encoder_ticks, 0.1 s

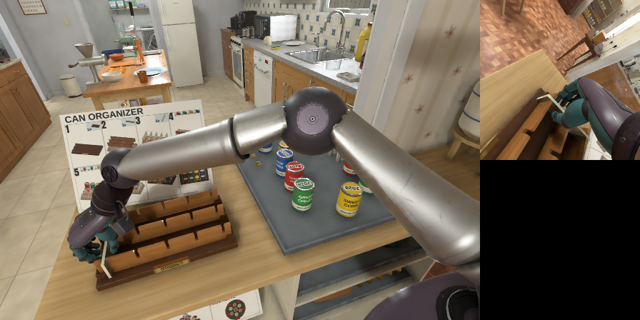R joints -38 62 34 52 -11 42 -50, 446 602 60, 16 -1 -99, -18 98 -4, 19, tips 15 30 125, 21 64 126, 4 63 125, -13 63 122, -28 65 109. Torso joints 673. Base. Camera 32 382 528, 79 -22 -57, -30 -95 -5
1619,2754,2437,2637,1919,2523,1483,19,15,30,125,21,64,126,4,63,125,-13,63,122,-28,65,109,673,0,0,2048

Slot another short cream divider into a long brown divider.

1618,2750,2437,2633,1920,2530,1485,19,15,30,125,21,64,126,4,63,125,-13,64,122,-28,66,109,673,0,0,2048
